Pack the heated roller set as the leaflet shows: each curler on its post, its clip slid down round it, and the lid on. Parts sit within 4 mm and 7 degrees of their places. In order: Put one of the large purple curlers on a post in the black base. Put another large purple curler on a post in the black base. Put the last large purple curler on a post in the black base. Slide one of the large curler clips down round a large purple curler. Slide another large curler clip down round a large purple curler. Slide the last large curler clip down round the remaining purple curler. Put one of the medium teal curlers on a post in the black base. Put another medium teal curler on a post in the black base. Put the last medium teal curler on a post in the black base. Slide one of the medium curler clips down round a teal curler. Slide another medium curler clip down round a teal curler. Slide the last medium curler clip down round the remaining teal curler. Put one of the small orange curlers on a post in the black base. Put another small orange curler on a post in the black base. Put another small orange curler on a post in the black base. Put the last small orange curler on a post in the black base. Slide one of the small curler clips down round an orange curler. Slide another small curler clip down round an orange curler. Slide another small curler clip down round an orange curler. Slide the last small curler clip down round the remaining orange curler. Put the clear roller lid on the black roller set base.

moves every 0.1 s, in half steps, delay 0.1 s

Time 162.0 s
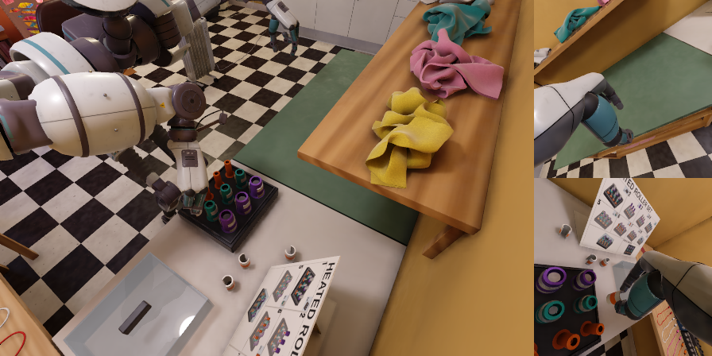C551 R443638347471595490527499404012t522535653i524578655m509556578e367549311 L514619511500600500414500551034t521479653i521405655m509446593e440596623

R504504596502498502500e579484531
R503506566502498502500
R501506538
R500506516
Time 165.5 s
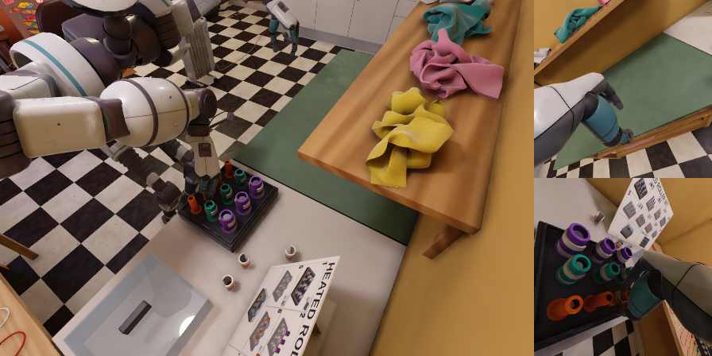C551 R444657369471595489530498404016t521533653i523581655m509556578e394554319 L514619511500600500414500551034t521479653i521405655m509446593e440597623

R508436486500492498500m500499507e456468495
R517420470502486496500t500496500i499505500m500500507e430466487
R529432445504476492500t500500501m500500507e404484472
R541456421506466488500t500501500m500500507e389508462
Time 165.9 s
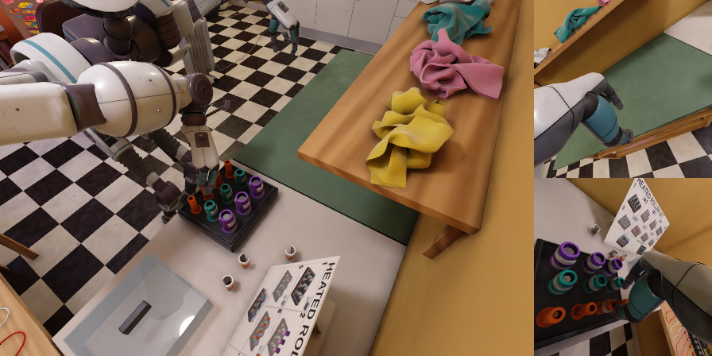C551 R447643365474596488537498407026t521526653i522589655m509556585e385548317 L514619512500600500414500551034t521479653i521405655m509446593e440597623

R550482401508456486500t500501500m500499506e375538454
R558498389510450484500m499500503e365556452
R562516383512448484500m499500502e375572458
R562530381514448482500m500500501
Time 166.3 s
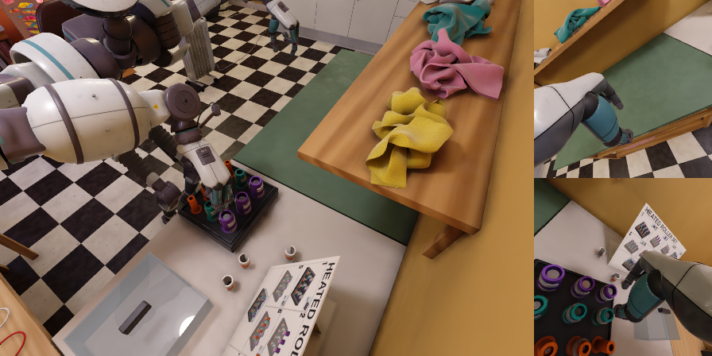C551 R459640345486598489564500423024t521527653i522589655m508555592e361553309 L514619511500600500414500551034t521479653i521405655m509446593e440597623

R558552387514450484500
R552570399514456486500
R541574421512466488500
R529568445510476490500
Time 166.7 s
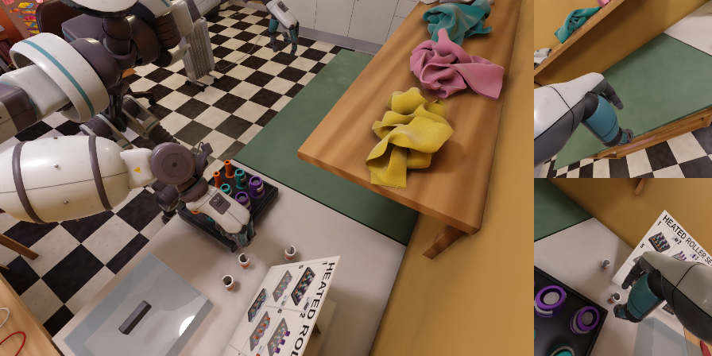C551 R471651323496600496586501449024t521527653i522589655m509555593e344567303 L514619511500600500414500551034t521479653i521405655m509446593e440597623

R515550470506486494500
R504532488e498522496
R502516498
R500508500
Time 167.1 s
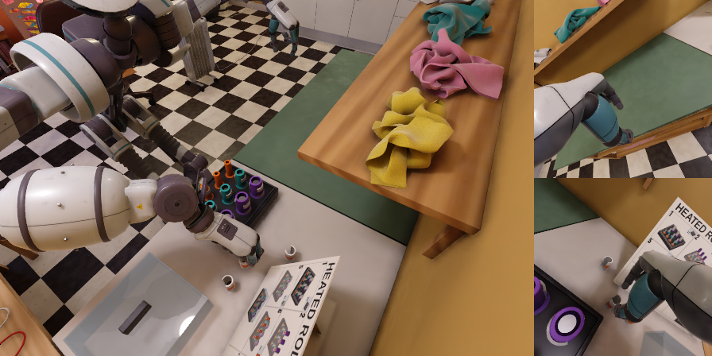C551 R474660318499600500590501457024t521527653i522589655m509555593e343572302 L514619511500600500414500551034t521479653i521405655m509446593e440597623

hold
hold
hold
R500516500t500501500i500497500
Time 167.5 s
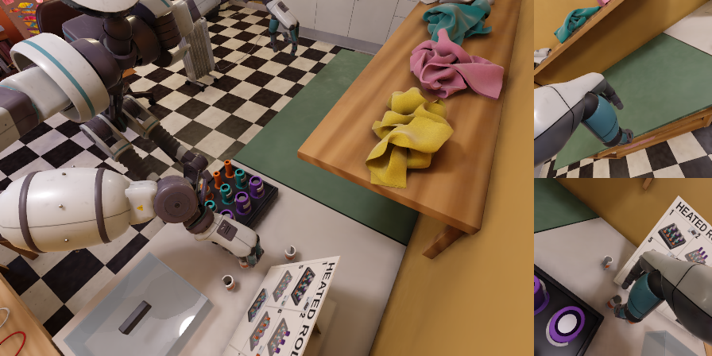C551 R474661318500600500590500457024t521527653i522589655m509555593e343573302 L514619511500600500414500551034t521479653i521405655m509446593e440597623

R500530498500502500500t500504500i500494500
R500538498
R500532498t500504500i501494500
R498520500t500504500i501494500
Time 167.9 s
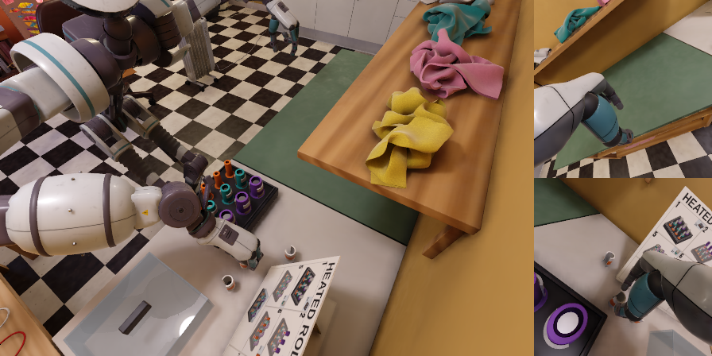C551 R475667317500600500590500456018t521531653i523584655m509555593e344575302 L514619511500600500414500551034t521479653i521405655m509446593e440597623

Ri501494500
R500500500t500504500i501494500
Rt500501500i500497499
Rt501506499i501493498m500500498
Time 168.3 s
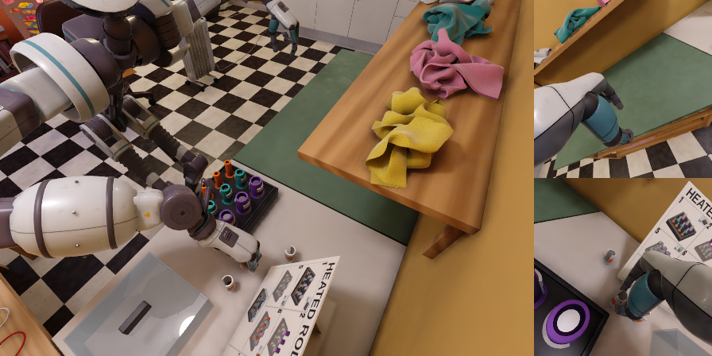C551 R474668317500600500590500456014t521533653i524579656m509555593e345576301 L514619511500600500414500551034t521479653i521405655m509446593e440597623

R500498502t501511497i501490496m500499496
R498482504500494500500t501512497i502489497
R498460510500486500500t501513497i502488497m500500496
R494430518500472500500m500500496e466484503
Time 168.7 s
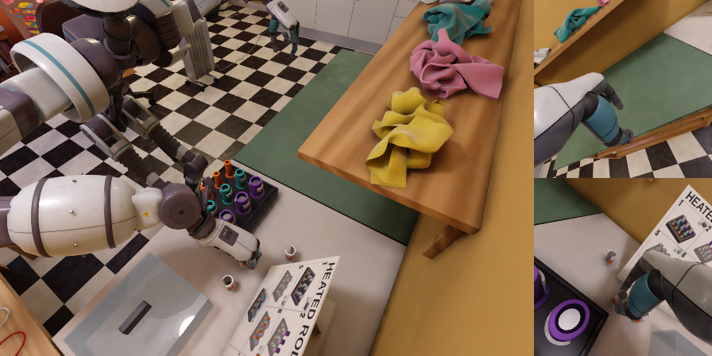C551 R474666318500600500591500458012t522534653i524578655m509554589e344575301 L514619511500600500414500551034t521479653i521405655m509446593e440597623

R490408526500460500500m500500496
R487398534500448500500m500500496
R485402542500438500500
R485426544502432502500m500500496e482492504
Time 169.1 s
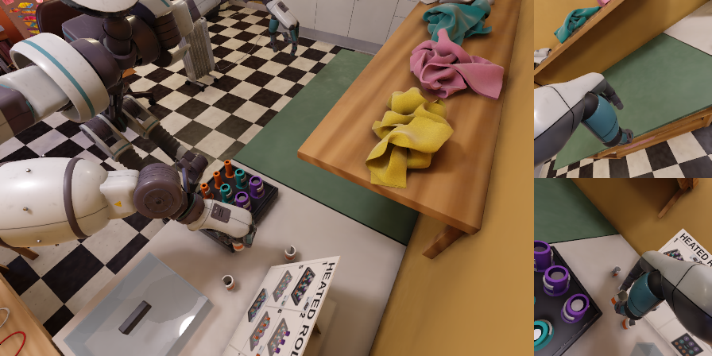C551 R472647324501600499599499489012t522534653i524578655m509554584e337571303 L514619511500600500414500551034t521479653i521405655m509446593e440597623

R485454544502432502500e492510498
R485480542502432502500m500501497e508516496
R485494544502432502500e514520494
R485502546502432502500e526518494
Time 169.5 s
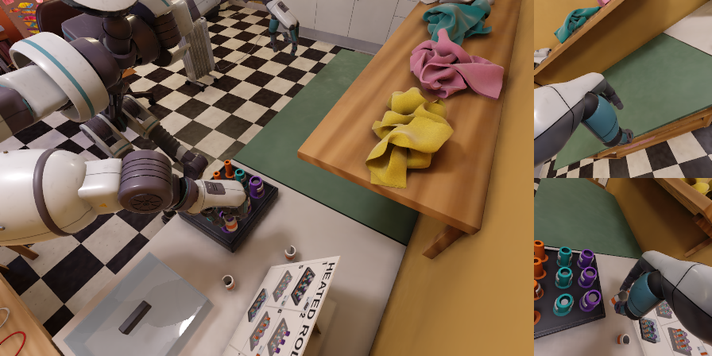C551 R468638333501600498593500538012t522534653i524578655m509555580e334571303 L514619511500600500414500551034t521479653i521405655m509446593e440596623

R487502546502432502500e534514495
R485502546502432502500
R485502544502432504500
R485502546502432504500
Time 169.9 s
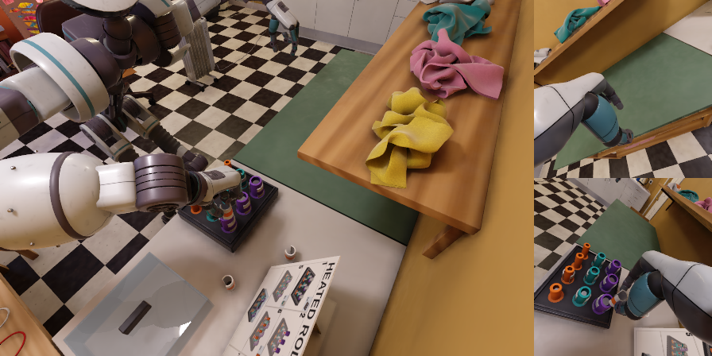C551 R465638342501600499564500577012t522534653i524578655m509555580e340574302 L514619511500600500414500551034t521479653i521405655m509446593e440597623

R485504546502432504500
R485502546502432502500
R485502546500432502500
R485502546500432504500
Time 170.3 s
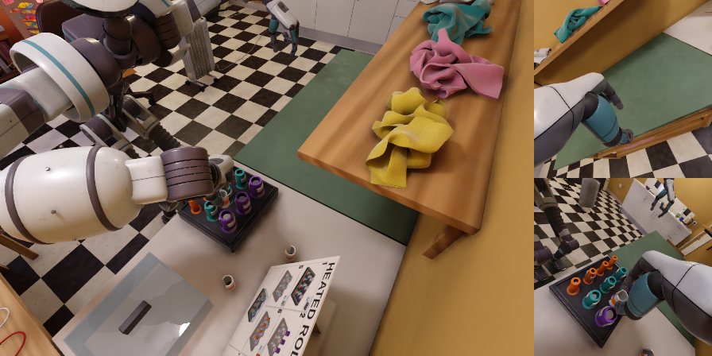C551 R462638352502600500519500598012t522534653i524578655m509555580e351574302 L514619511500600500414500551034t521479653i521405655m509446593e440597623

R485502546500432504500e572504507
R485502546500432504500
R483504546500432504500
R485500546500432502500
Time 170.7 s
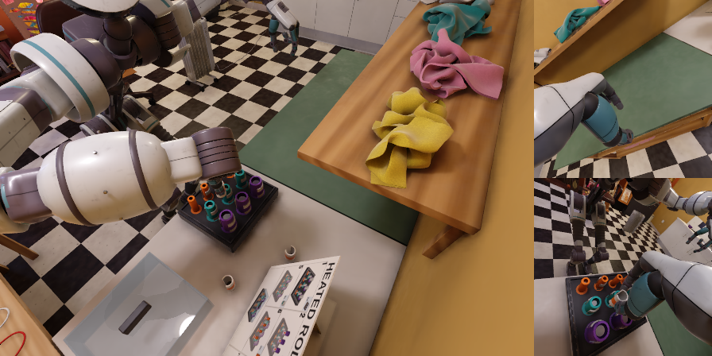C551 R458638361501600500470500596012t522534653i524578655m509555580e364574303 L514619511500600500414500551034t521479653i521405655m509446593e441597623

R485500546500432502500
R485502546498432502500
R483502546498432502500e570496521
R483502546498434502500e564496521
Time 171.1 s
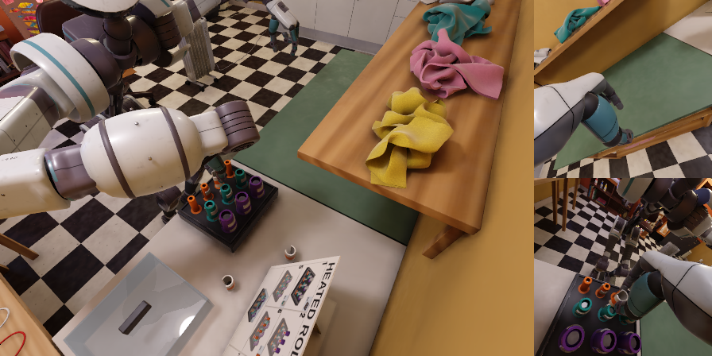C551 R455638370501600500429501570012t522534653i524578655m509555580e377572307 L514619511500600500414500551034t521479653i521405655m509446593e441597623

R485502544498436502500e564498523
R487502538498442502500e554496521
R489502532498452502500
R492504522500468502500
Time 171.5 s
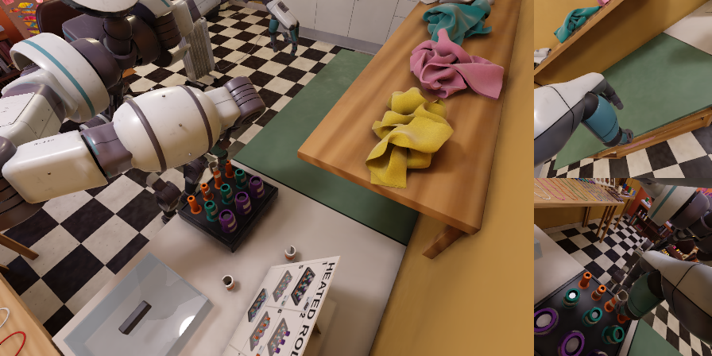C551 R452638379501600500406501533012t522534653i524578655m509555580e389572311 L514619511500600500414500551034t521479653i521405655m509446593e440597623

R496504512500482502500
R498504504
hold
R500502500
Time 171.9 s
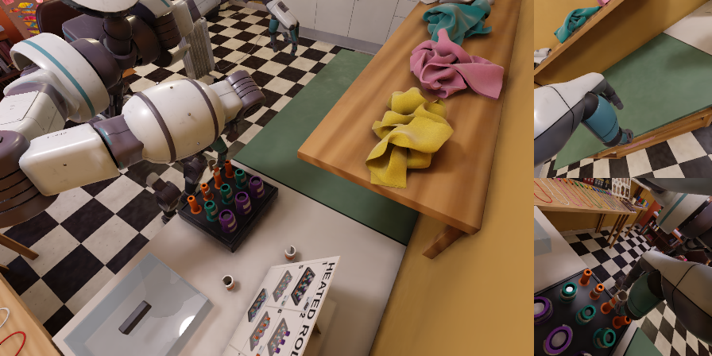C551 R451639381500600500402500521012t522534653i524578655m509555580e394571313 L514619511500600500414500551034t521479653i521405655m509446593e440597623

hold
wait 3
R500504502
R500508504
R502510506502498502500
